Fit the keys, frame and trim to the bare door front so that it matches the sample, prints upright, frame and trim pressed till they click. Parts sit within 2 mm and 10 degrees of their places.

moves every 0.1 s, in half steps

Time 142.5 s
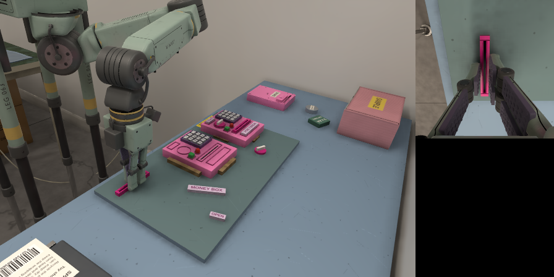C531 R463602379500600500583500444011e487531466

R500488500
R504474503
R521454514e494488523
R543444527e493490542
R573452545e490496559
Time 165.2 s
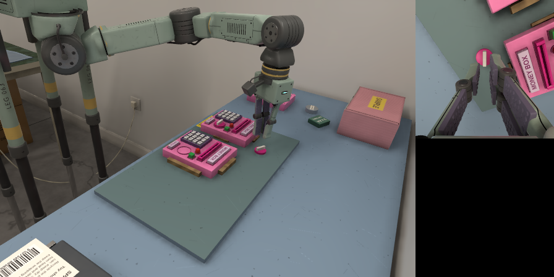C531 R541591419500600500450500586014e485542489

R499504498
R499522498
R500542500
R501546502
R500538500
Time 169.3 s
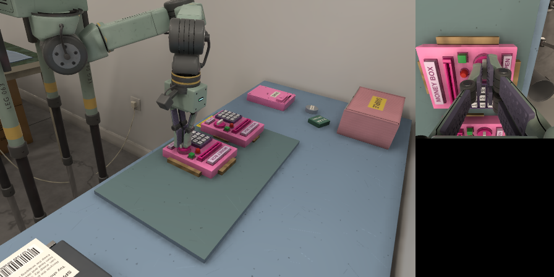C531 R489593407500600501417499556005e480535496

hold
R500504500500498500500
R500508500
R502508499500498500500
R502508499
R500510500
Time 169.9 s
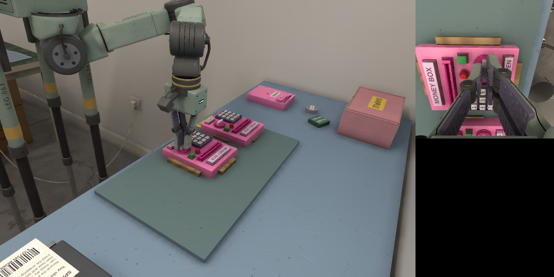C531 R489595407500600501416499555005e481536496

R500512500
R500516500
R500522500
R500526500
R500530500
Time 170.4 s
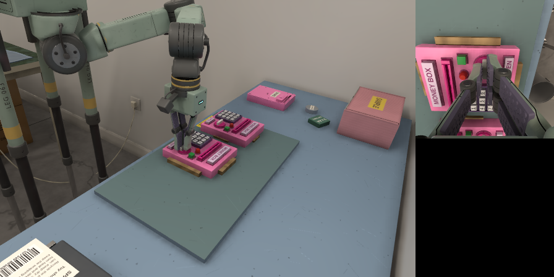C531 R489595407500600500416500555005e481536496

hold
hold
R500518500
R500508500
R500502500
R500498500
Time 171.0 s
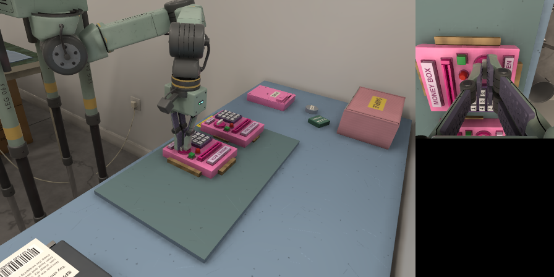C531 R489595407500600500416500555005e481536496

R500496500
hold
hold
hold
R500502500
R500504500500500500510
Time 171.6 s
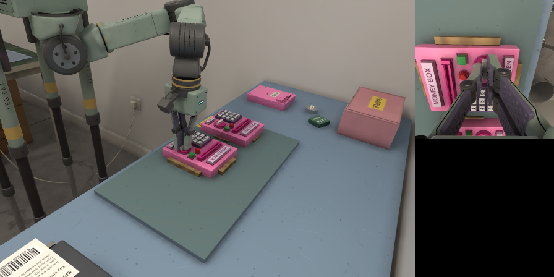C531 R489595407500600501416499555005e481536496

R500504500500500500505
hold
hold
R500498500
R500488500
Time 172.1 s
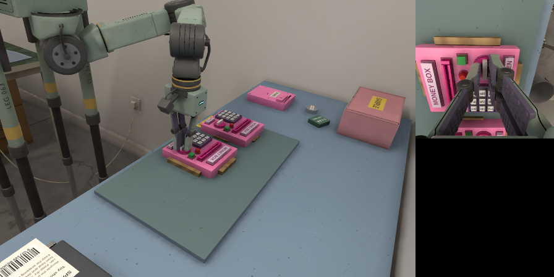C531 R489595407499600501416499555011e481536496

R502474499500500500540
R506458499500500500540
R514448497500500500540
R524440494500500500540
R529434491500500500540
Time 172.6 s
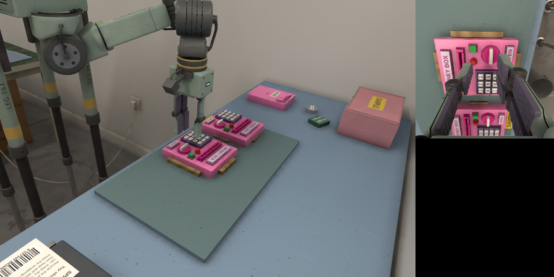C531 R493582406500600500416499555038e480531495

R524426494499500498540
R516426496499500498540
R508450498500500500540
R504482498500500500540
R502500499500500500540
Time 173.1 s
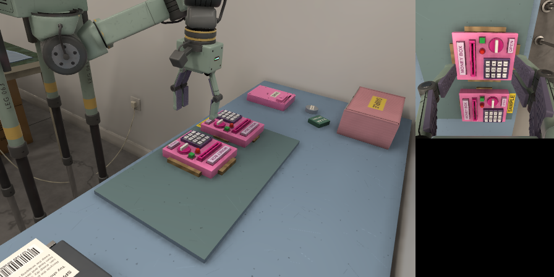C531 R496570405500600500417500555083e479526492

R500502500500500500540
R500500500500500500533
R500502500
hold
hold
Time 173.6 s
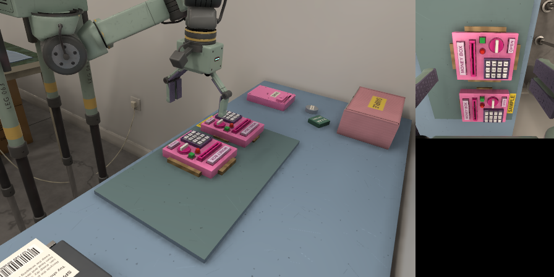C531 R496570405500600500417500555120e479526492

hold
hold
hold
hold
hold
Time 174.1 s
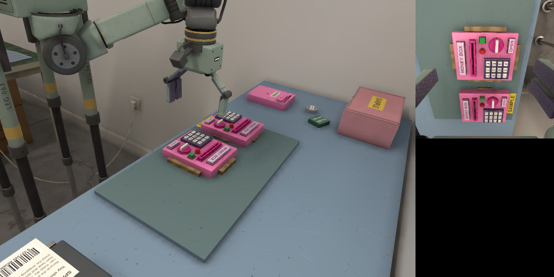C531 R496570405500600500417500555120e479526492

hold
hold
hold
hold
hold
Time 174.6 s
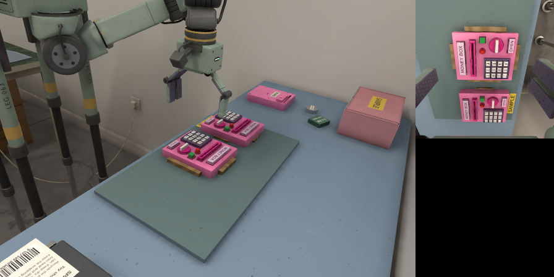C531 R496570405500600500417500555120e479526492

done
